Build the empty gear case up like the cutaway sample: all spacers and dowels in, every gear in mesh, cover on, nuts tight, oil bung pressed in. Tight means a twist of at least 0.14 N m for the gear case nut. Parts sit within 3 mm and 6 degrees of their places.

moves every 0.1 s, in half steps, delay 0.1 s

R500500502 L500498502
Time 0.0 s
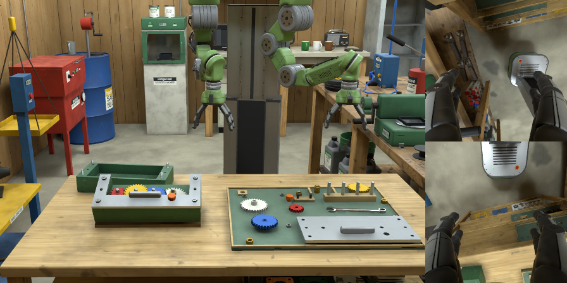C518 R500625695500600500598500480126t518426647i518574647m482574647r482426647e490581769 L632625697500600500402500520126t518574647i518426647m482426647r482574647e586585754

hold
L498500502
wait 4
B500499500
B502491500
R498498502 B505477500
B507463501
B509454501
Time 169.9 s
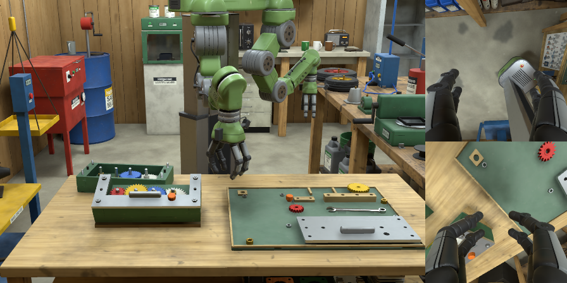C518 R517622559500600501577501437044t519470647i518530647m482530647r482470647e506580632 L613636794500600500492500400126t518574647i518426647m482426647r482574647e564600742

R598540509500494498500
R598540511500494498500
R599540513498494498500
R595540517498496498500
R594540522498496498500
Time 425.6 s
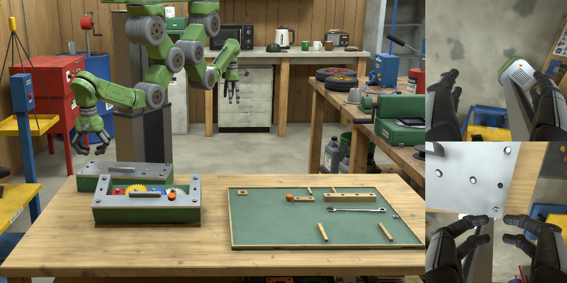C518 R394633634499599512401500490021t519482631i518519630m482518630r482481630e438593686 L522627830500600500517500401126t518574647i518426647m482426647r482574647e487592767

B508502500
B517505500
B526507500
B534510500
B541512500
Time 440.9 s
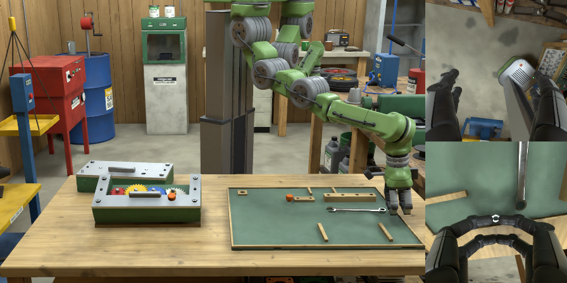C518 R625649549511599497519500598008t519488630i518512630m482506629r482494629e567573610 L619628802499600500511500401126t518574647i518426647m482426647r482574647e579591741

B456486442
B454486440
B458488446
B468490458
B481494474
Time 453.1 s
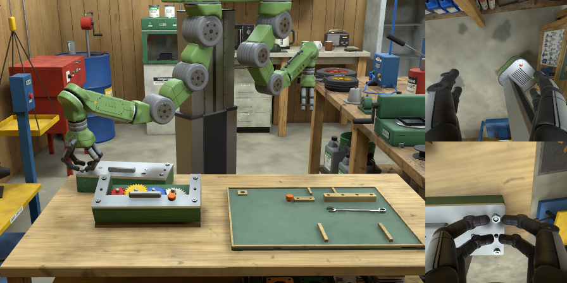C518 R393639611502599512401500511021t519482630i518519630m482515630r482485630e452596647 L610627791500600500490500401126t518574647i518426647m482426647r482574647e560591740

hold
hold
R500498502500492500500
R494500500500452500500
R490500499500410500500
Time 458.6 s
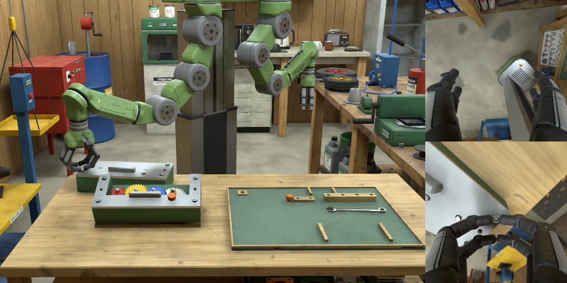C518 R390639610493599510414500448009t519488630i518513630m482508628r482492629e454598648 L610627791500600500490500401126t518574647i518426647m482426647r482574647e560591740

R518502503500610500500
R518500499500604498500i500499500r500499500
R512502499500564498500t500501500r500501500
R504502502500522500500t500499500i500501500r500501500
R502500502t500498500m500501500r500499500
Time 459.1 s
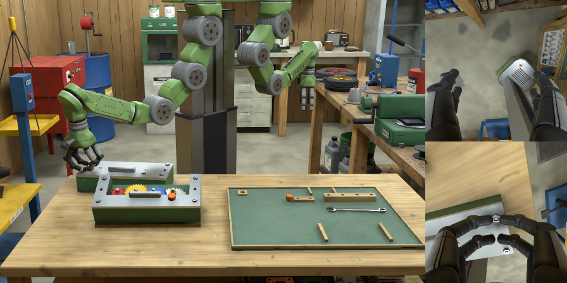C518 R394639611504599511406500535009t519488630i518513630m482509629r482491629e452597647 L610627791500600500490500401126t518574647i518426647m482426647r482574647e560591740

Rt500497500i500502500m500502500r500498500
Rt500497500i500503500m500503500r500497500e500488498
Rt500496500i500506500m500507500r500493500
Ri500504500m500507501r500493501
hold
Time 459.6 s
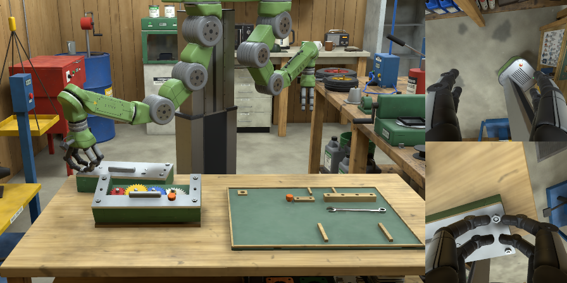C518 R394639611505599511407500537017t519484630i518517630m482513629r482488629e452597647 L610627791500600500490500401126t518574647i518426647m482426647r482574647e560591740

Rm500503501r500497501
Rt500499501
hold
hold
R494498502500454500500
R488498503500408500500
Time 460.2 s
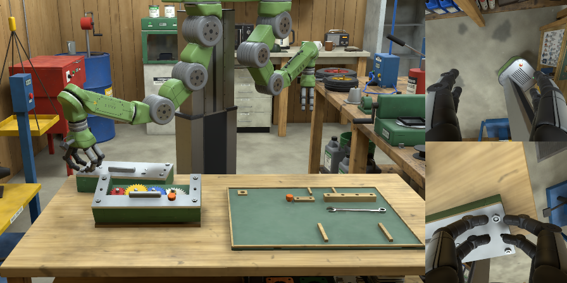C518 R393639611503599512403500523022t519481631i518519630m482518630r482482630e452597647 L610627791500600500490500401126t518574647i518426647m482426647r482574647e560591740

R486498501500394500500
R486498497500392500500
R488498495500392500500
R489500493500392500500
R489498489500392502500
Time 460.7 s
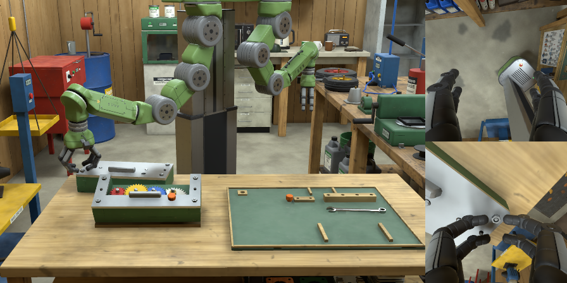C518 R389639610493599510423501436022t519481631i518519630m482518630r482482630e454597648 L610627791500600500490500401126t518574647i518426647m482426647r482574647e560591740

R493498489500392502500
R497498486500392500500
R501500486500392500500
R503498486498392500500
R505498488500392500500
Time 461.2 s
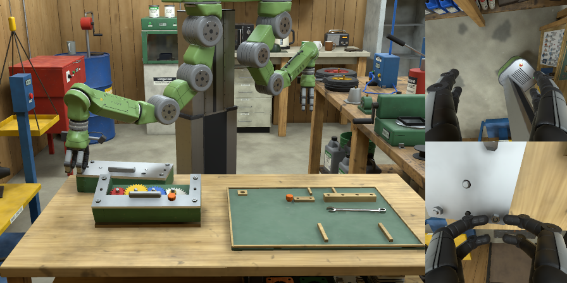C518 R388639606488599498516500401022t519481631i518519630m482518630r482482630e456597650 L610627791500600500490500401126t518574647i518426647m482426647r482574647e560591740

R509498487500392500500
R513498489500392500500
R515498491500392500500
R515498493500392500500
R516498499500392500500
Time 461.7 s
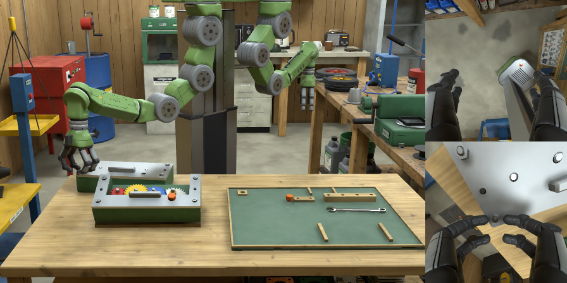C518 R391639602495599489593500463022t519481631i518519630m482518630r482482630e455596651 L610627791500600500490500401126t518574647i518426647m482426647r482574647e560591740

R518498503500390500500
R518500505500392500500
R517500507500392500500
R513498509500390500500
R511498513500390500500
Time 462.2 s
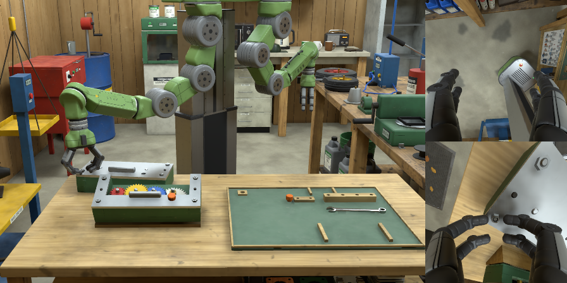C518 R396639603508599491572500569022t519481631i518519630m482518630r482482630e453590651 L610627791500600500490500401126t518574647i518426647m482426647r482574647e560591740

R509498515500392500500
R507498515500392500500t500504500i500498501m500498501r500502501
R505498516500392500500t500506500i500496501m500495501r500504501
R503498516500398500500i500495500m500495500r500505500
R501498510500436500500t500504500i500495500m500495500r500505500
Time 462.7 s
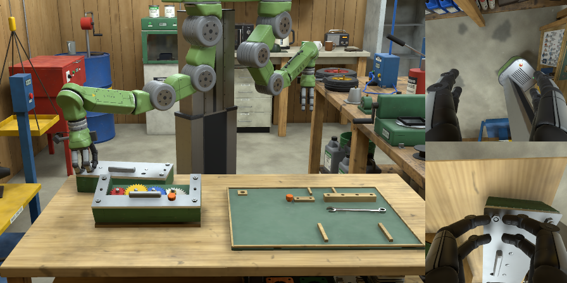C518 R397639607512599502480500598013t519486631i518516631m482514631r482485631e453583649 L610627791500600500490500401126t518574647i518426647m482426647r482574647e560591740

R500498506t500500499i500497498m500497498r500503498
R500498502500498500500t500503497i500493496m500493496r500507496
R500498500500508500500t500507495i500488493m500488493r500511493
R502498494500546500500t500508495i500487493m500488493r500512493
R503498488500588500500r500508496
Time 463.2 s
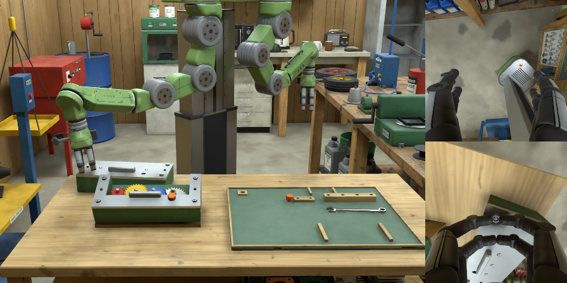C518 R397639607512599502485500599008t519488629i518512629m482506627r482494626e453584649 L610627791500600500490500401126t518574647i518426647m482426647r482574647e560591740

R499498484500606500500t500508496i500488494m500493497r500507497
R497500484500610500500t500507497i500490495m500495498r500505499
R493500487500610500500t500505498i500492496m500497499r500503500
R491500489500608500500t500503499i500494498m500499500r500500501
R489500493500610500500t500502499i500495498m500500501r500499501
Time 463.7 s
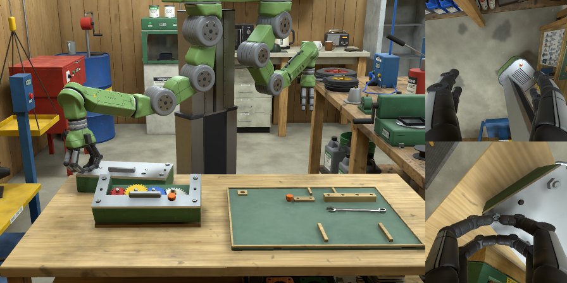C518 R395639603508599491577500564008t519488630i518512630m482506628r482494628e453591651 L610627791500600500490500401126t518574647i518426647m482426647r482574647e560591740

R488500495500610500500t500501500i500497499m500501501r500498501
R486500497500610500500i500498499m500502501r500498501
R486500501500610500500t500501500
R486500505500608500500i500499500m500502501r500498501
R487500507500608500500
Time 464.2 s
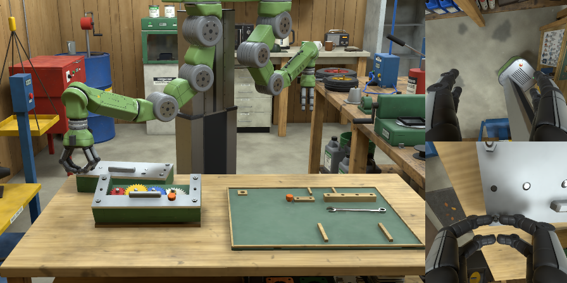C518 R391639602496599489594500466009t519488631i518512630m482508629r482491629e455596651 L610627791500600500490500401126t518574647i518426647m482426647r482574647e560591740

R489500511500610502500t500501500
R491500513500610502500
R493500515498610500500m500501500
R495500516498610500500i500499500
R499502516500610500500t500501499
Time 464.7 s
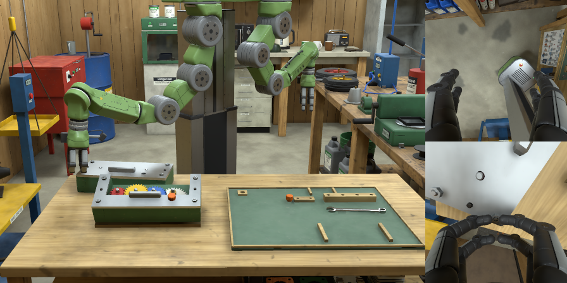C518 R388639606488599498517500402009t519488631i518513631m482510630r482490630e455598650 L610627791500600500490500401126t518574647i518426647m482426647r482574647e560591740

R503500516500610500500r500499500
R505500516500608500500
R509500515500610500500t500502499i500498499m500499499r500501499
R511500513500610500500i500497498m500498499r500502499
R515500511500608500500t500503499i500496498m500497499r500503499
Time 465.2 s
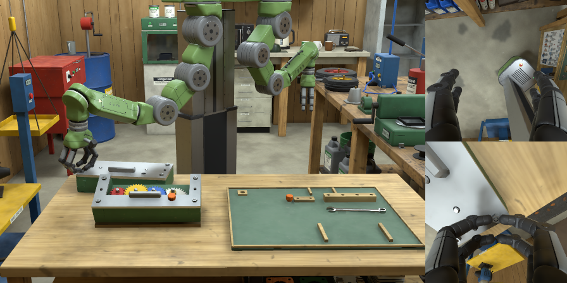C518 R389639610492599509423500436009t519488630i518513630m482509629r482490629e454598648 L610627791500600500490500401126t518574647i518426647m482426647r482574647e560591740

R517500509502610500500m500497499
R516500505502610500500i500495498
R516500501500608500500i500496499
R516500501500600500500t500501499i500497499m500501500
R510500499500562500500t500501500i500499500m500501500
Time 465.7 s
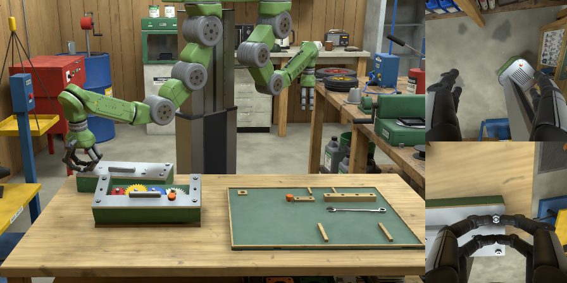C518 R393639611503599512403500523009t519488630i518513630m482507629r482492629e452597647 L610627791500600500490500401126t518574647i518426647m482426647r482574647e560591740

R504500500500522500500t500499500i500501500r500499500
Rt500499500i500502500m500501500r500498500
R502500502t500498500i500502500m500502500r500497500
Rt500497500i500503500m500503500r500497500
Rt500494500i500505500m500508501r500493501
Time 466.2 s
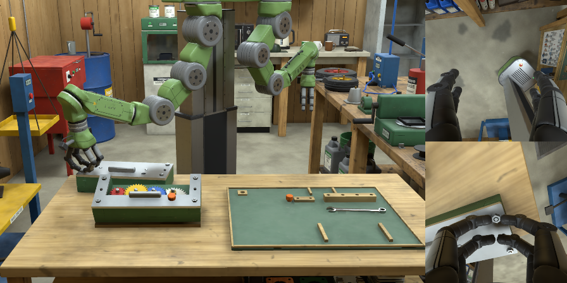C518 R394640611505599511409500541013t519486630i518515630m482509629r482490629e451597647 L610627791500600500490500401126t518574647i518426647m482426647r482574647e560591740

Rt500496500m500508501r500493501
Ri500502500r500494501
Rm500504501
Rr500498501
hold
hold
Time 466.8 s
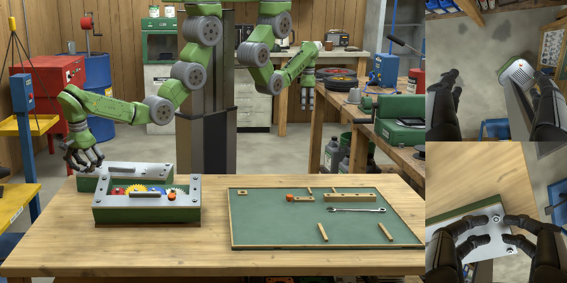C518 R394640611505599511409500541021t519481630i518519630m482518630r482482630e451597647 L610627791500600500490500401126t518574647i518426647m482426647r482574647e560591740

R494498502500454500500
R488496505500408500500
R486496503500394500500
R486498499500392500500
R488498495500392500500
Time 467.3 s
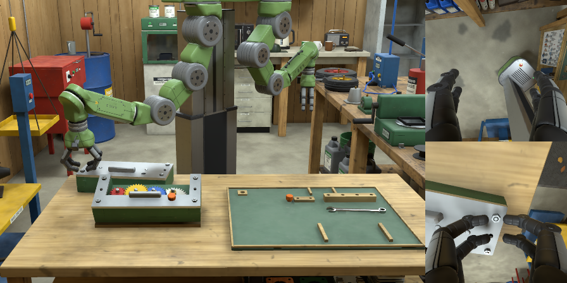C518 R391639611496599512406500467021t519481630i518519630m482518630r482482631e453597648 L610627791500600500490500401126t518574647i518426647m482426647r482574647e560591740

R489498493500392500500
R489498489498392500500
R491500489498392500500
R495498486500392502500
R499498486500392502500
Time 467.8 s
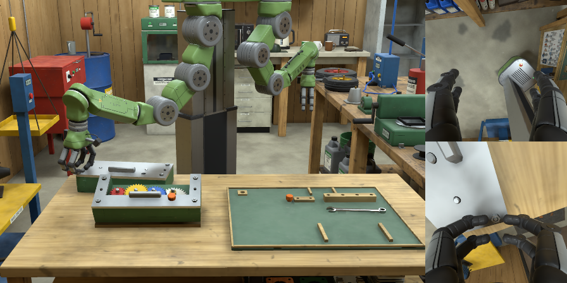C518 R388639608488599504470500404021t519481630i518519630m482518630r482482631e455598649 L610627791500600500490500401126t518574647i518426647m482426647r482574647e560591740

R503498486500392500500
R507498485500394500500
R509500487500392500500
R511500489500392500500
R513498491500392500500
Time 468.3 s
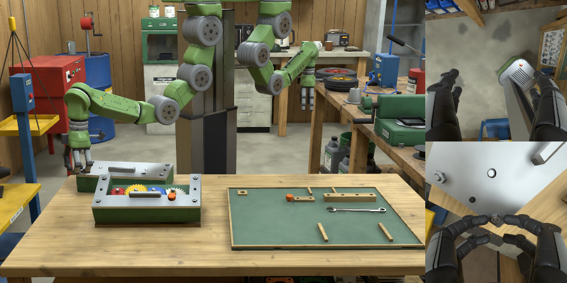C518 R389640603492599491574500433021t519481630i518519630m482518630r482482631e455598651 L610627791500600500490500401126t518574647i518426647m482426647r482574647e560591740

R516498495500392500500
R518498497500392500500
R518498501500392500500
R518498503500392498500
R517498507500392500500
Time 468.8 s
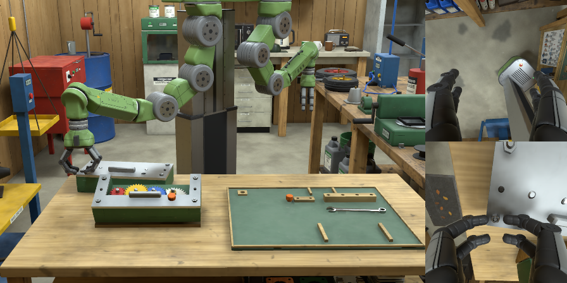C518 R393640602502599488598500519021t519481630i518519630m482518630r482482631e454595651 L610627791500600500490500401126t518574647i518426647m482426647r482574647e560591740

R515498509500392500500
R513500511500392500500
R509500515500392500500
R507498517500390500500t500503500i500497500m500497500r500503500
R505498516500390500500t500505500i500495500m500495500r500505500
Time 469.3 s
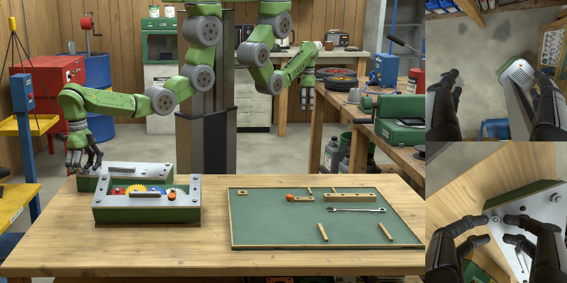C518 R397640605512599497524500597020t519482630i518518630m482518630r482482631e453588650 L610627791500600500490500401126t518574647i518426647m482426647r482574647e560591740

R503498516500400500500t500505500r500505500
R501498512500438500500t500504500i500495500m500495500r500504500
R500498504500478500500t500498500i500499500m500499500r500501500
Rt500501499i500496498m500496498r500504498
R502498500500508500500t500505496i500491494m500491494r500509494
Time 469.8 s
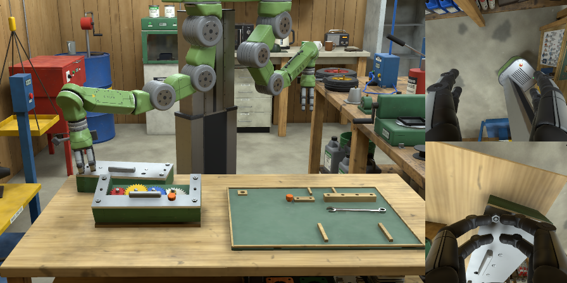C518 R397640608512599503475500597012t519486630i518514631m482513630r482487631e453584649 L610627791500600500490500401126t518574647i518426647m482426647r482574647e560591740

R502498494500548500500t500509494i500486491m500487491r500514491
R501500488500588500500t500507496m500490494r500510494
R499500486500606500500t500508497i500486493m500492497r500509497
R495500486500608500500r500508497
R493500487500610500500t499507497i500488494m500493497r500507497
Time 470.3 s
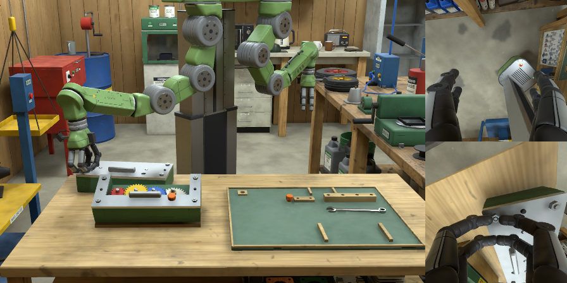C518 R397639605511599495540500592008t519488629i518512630m482507627r482494627e453588650 L610627791500600500490500401126t518574647i518426647m482426647r482574647e560591740

R491500489500610500500t499505497i500490495m500496498r500504498
R487502491500610500500t500503498i500493496m500498499r500502499
R488502495500608500500t500502499i500495497m500500501r500499500
R486500499500608500500t500501500i500496498m500501501r500499501
R484500501498610500500t500501500i500497499m500502501r500498501
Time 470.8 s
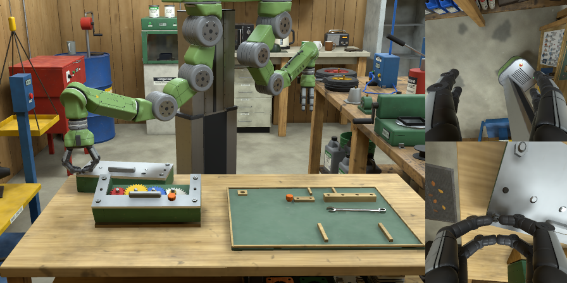C518 R393639602502599488599500512008t518488630i518512630m482507628r482493628e454594651 L610627791500600500490500401126t518574647i518426647m482426647r482574647e560591740

R484502505500610502500i500498499m500502501r500498501
R487502507500610500500t501500500i500498500m500502501
R489502511500610500500i500499500m500502501r500498501
R491502515500610500500
R493500517500608500500t500501500i500498499m500500499r500501500
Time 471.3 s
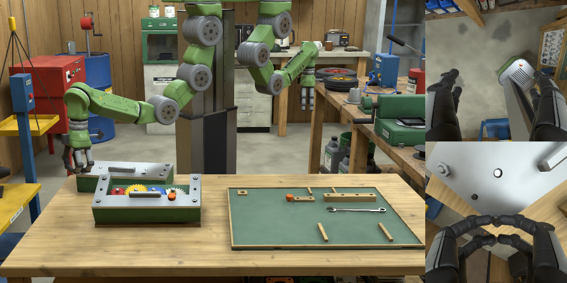C518 R388639604490599494552500414009t519487630i518512630m482510630r482490630e455598651 L610627791500600500490500401126t518574647i518426647m482426647r482574647e560591740

R495500516500608500500t499502500i500496499m500498499r500502499
R499500516500610502500t499503499i500494497m500497498r500503498
R503500518500610502500t500504499m500496499r500503499
R505500518500608500500i500494497
R509500515500608500500t500503499i500494498m500499500
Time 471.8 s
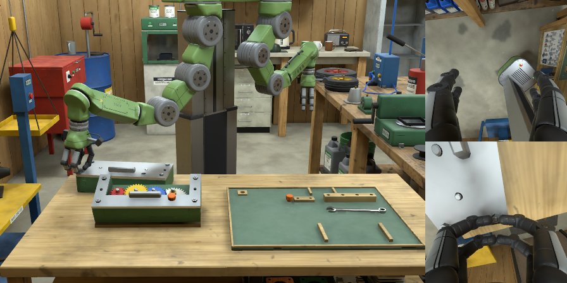C518 R388639609489599506452500412009t519488630i518512630m482507628r482493629e455599649 L610627791500600500490500401126t518574647i518426647m482426647r482574647e560591740

R511502513500610500500t500502499i500495498m500501500r500500501
R515500511500610500500t500501500i500496499m500501501
R517500509500608500500m500502501r500499501
R516502505500608500500i500497499r500498500
R518502503500610498500
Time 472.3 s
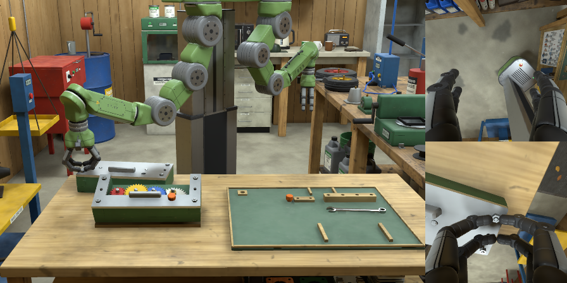C518 R392639611498599512401499486009t519488630i518512631m482508629r482492630e453598648 L610627791500600500490500401126t518574647i518426647m482426647r482574647e560591740

R516500501500602498500t500501500i500498499r500499500
R510502499500562500500t500501500i500499500r500501500
Rt500499500i500501500r500501500
R504500502500502500500t500499500i500502500m500501500r500499500
R502500502t500497500i500502500m500502500r500498500
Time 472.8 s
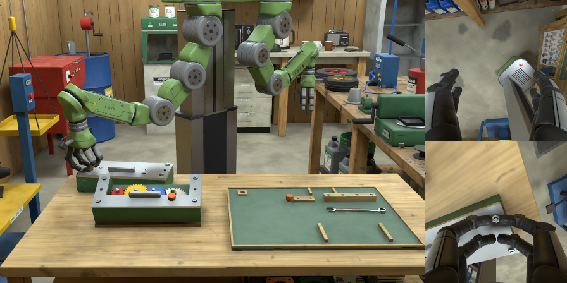C518 R394640611505599511411500545010t519487630i518513630m482509630r482492630e451598647 L610627791500600500490500401126t518574647i518426647m482426647r482574647e560591740

Rt500497500i500503500m500503500r500497500
Rt500494500i500506500m500507500r500492500
Rt500497500i500504500m500507500r500492500e500484500
Rm500506501r500494501
Rr500497501
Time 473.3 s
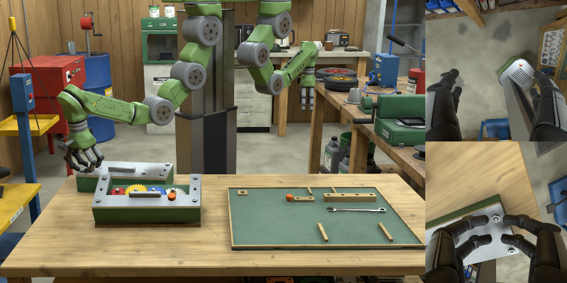C518 R394640611505599511410500544021t519482630i518519630m482516630r482484630e451597647 L610627791500600500490500401126t518574647i518426647m482426647r482574647e560591740

R502498502500500500500
hold
Rr500499500
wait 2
R494496502500454500500
R488496503500408500500
R486498501500392500500
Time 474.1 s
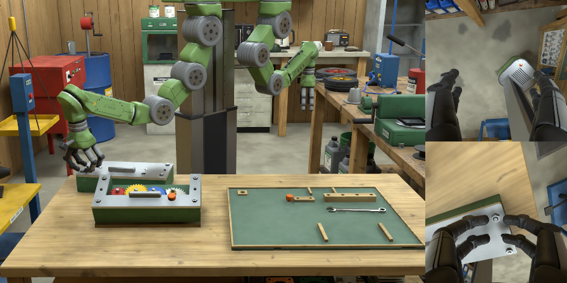C518 R393639611503599512402500522021t519482630i518519630m482518630r482481630e452597647 L610627791500600500490500401126t518574647i518426647m482426647r482574647e560591740

R486498499500392500500
R486498497500392500500
R487498493500392500500
R489498491500390500500
R493498489498390500500
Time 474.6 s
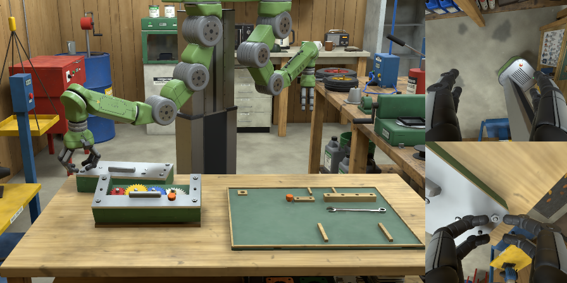C518 R389639610492599510424501435021t519482630i518519630m482518630r482481630e454597648 L610627791500600500490500401126t518574647i518426647m482426647r482574647e560591740

R495498486498392500500
R499500486500392502500
R503498486500392502500
R505500486500392500500
R507498487500392500500
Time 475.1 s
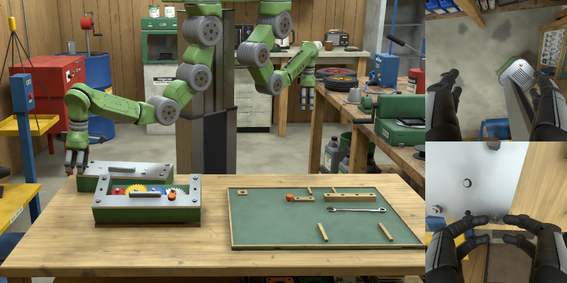C518 R388640605488599498519500402021t519482630i518519630m482518630r482481630e456598650 L610627791500600500490500401126t518574647i518426647m482426647r482574647e560591740

R511498489500392500500
R515498491500392500500
R515498493500392500500
R518500497500392500500
R518500501500390500500
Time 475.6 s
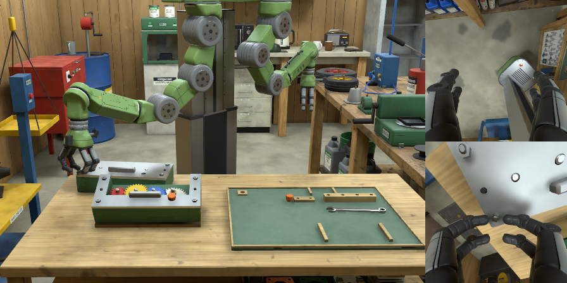C518 R391640602497599488597500476021t519482630i518519630m482518630r482481630e455596651 L610627791500600500490500401126t518574647i518426647m482426647r482574647e560591740

R516498505500390500500
R517498507500392500500
R515498509500392500500
R513498511500390498500
R511498513500390500500
